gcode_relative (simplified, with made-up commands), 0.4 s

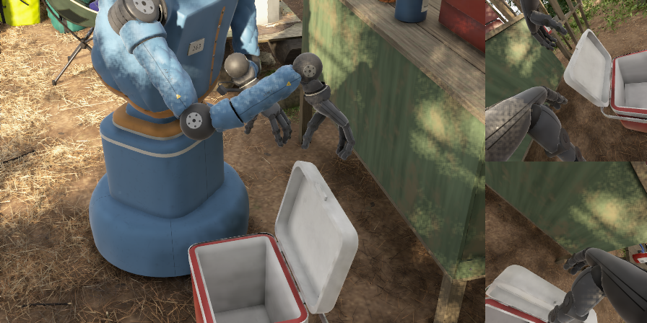R 655 -140 624, -11 -32 -94, 78 56 -28, 79, tips 17 -1 124, 28 94 125, 6 95 125, -17 95 121. L 418 -32 537, -1 0 -100, -100 0 1, 96, tips 17 13 122, 29 -106 123, 6 -107 125, -18 -107 121. Camera 1216 -1414 1458, -45 71 -54, 85 53 -2

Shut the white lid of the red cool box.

T1 G91 G1 X0.1 Y0.4 Z-35.0 A0.0 B0.0 C0.0 S78.9
T2 G91 G1 X-0.2 Y-0.1 Z-35.2
